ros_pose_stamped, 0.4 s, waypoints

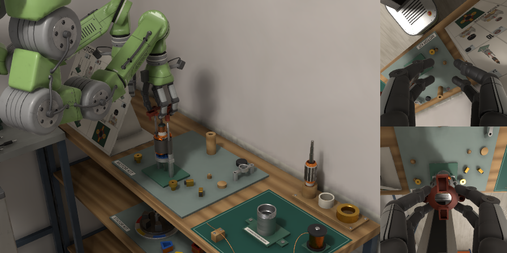R 438 -56 229, 0 0 -100, 1 -100 0, 39, tips 18 -28 146, 18 27 146, -18 26 146, -18 -28 146. L 427 115 242, 0 0 -100, 58 81 0, 33, tips 18 25 146, 18 -24 146, -18 -25 147, -18 24 147. Base. Camera -329 -1300 927, 51 73 -46, 81 -59 -5
right_pose: {position: {x: 0.4380, y: -0.0559, z: 0.2293}, orientation: {x: -1.000, y: -0.003, z: 0.000, w: 0.002}}
right_gripper: {position: 0.0392}
right_thumb: {thumb_x: 0.0184, thumb_y: -0.0284, thumb_z: 0.1460}
right_index: {index_x: 0.0184, index_y: 0.0267, index_z: 0.1460}
right_middle: {middle_x: -0.0184, middle_y: 0.0261, middle_z: 0.1460}
right_ring: {ring_x: -0.0184, ring_y: -0.0276, ring_z: 0.1460}
left_pose: {position: {x: 0.4270, y: 0.1149, z: 0.2418}, orientation: {x: 0.306, y: 0.952, z: -0.002, w: 0.002}}
left_gripper: {position: 0.0328}
left_thumb: {thumb_x: 0.0182, thumb_y: 0.0246, thumb_z: 0.1462}
left_index: {index_x: 0.0184, index_y: -0.0242, index_z: 0.1462}
left_middle: {middle_x: -0.0184, middle_y: -0.0246, middle_z: 0.1467}
left_ring: {ring_x: -0.0184, ring_y: 0.0243, ring_z: 0.1465}
base: {forward: 0.0000, left: 0.0000, turn_left: 0.000}

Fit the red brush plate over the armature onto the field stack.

right_pose: {position: {x: 0.4369, y: -0.0553, z: 0.2095}, orientation: {x: -1.000, y: -0.003, z: 0.000, w: 0.002}}
right_gripper: {position: 0.0246}
right_thumb: {thumb_x: 0.0181, thumb_y: -0.0186, thumb_z: 0.1434}
right_index: {index_x: 0.0184, index_y: 0.0113, index_z: 0.1413}
right_middle: {middle_x: -0.0184, middle_y: 0.0108, middle_z: 0.1413}
right_ring: {ring_x: -0.0184, ring_y: -0.0116, ring_z: 0.1414}
left_pose: {position: {x: 0.4269, y: 0.1149, z: 0.2418}, orientation: {x: 0.306, y: 0.952, z: -0.001, w: 0.002}}
left_thumb: {thumb_x: 0.0182, thumb_y: 0.0253, thumb_z: 0.1462}
left_index: {index_x: 0.0184, index_y: -0.0247, index_z: 0.1463}
left_middle: {middle_x: -0.0184, middle_y: -0.0240, middle_z: 0.1466}
left_ring: {ring_x: -0.0184, ring_y: 0.0236, ring_z: 0.1460}
base: {forward: -0.0002, left: 0.0000, turn_left: 0.000}
